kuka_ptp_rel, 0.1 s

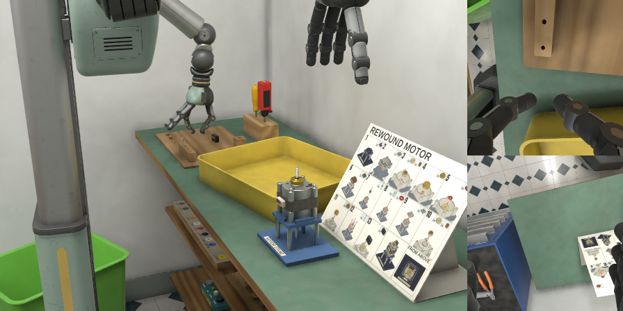R joints 7 133 -14 105 -73 40 13, 362 -559 1349, 0 0 -100, 0 100 0, 126, tips 0 -75 145, 23 74 147, 0 74 147, -23 74 147. L joints 83 85 -123 94 -56 -1 -75, 303 563 934, -12 -2 -99, 99 11 -12, 15, tips 0 17 145, 23 -100 132, 0 -16 147, -23 -102 129. Torso joints 936. Base. Camera 13 -1437 1528, 19 93 -32, 98 -21 -3

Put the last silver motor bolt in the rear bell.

L: PTP_REL {A1 -1.60, A2 -0.17, A3 -0.23, A4 -4.72, A5 1.63, A6 2.78, A7 -3.56}
L: GRIP(15.4)
